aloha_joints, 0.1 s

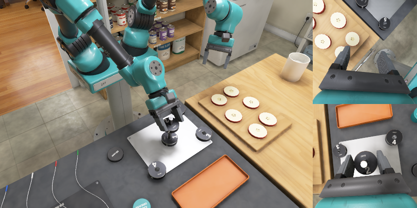R joints -4 34 111 -110 21 -76, 737 -201 101, 66 -4 -75, -7 -100 -1, 59. L joints -15 30 95 9 39 124, 657 106 162, 25 -49 -84, -88 -47 0, 72. Camera 1078 -550 676, -54 45 -71, 64 77 0
[-0.262, 0.525, 1.649, 0.156, 0.679, 2.166, 0.76, -0.063, 0.590, 1.935, -1.922, 0.362, -1.332, 0.62]

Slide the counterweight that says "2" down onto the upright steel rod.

[-0.262, 0.525, 1.649, 0.156, 0.679, 2.166, 0.76, -0.022, 0.635, 1.943, -2.110, 0.363, -1.168, 0.50]
